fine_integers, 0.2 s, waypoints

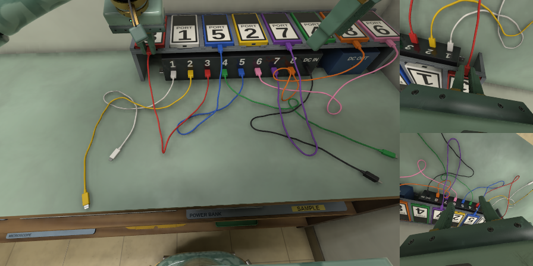R 463 -211 1071, 22 15 -96, -56 83 0, 55. L 640 105 942, 30 0 -95, 0 100 0, 11. Base. Head -3 57. Camera 198 -4 1223, 54 -3 -84, -5 -100 0
46337,-21079,107144,-8505,27524,1143,5533,63978,10549,94197,-43,28326,1,1128,0,0,0,-491,9992

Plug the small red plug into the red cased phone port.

46210,-21055,107200,-8505,27516,1134,5533,63739,10568,94236,-65,28414,14,2128,-5,3,0,-328,9869
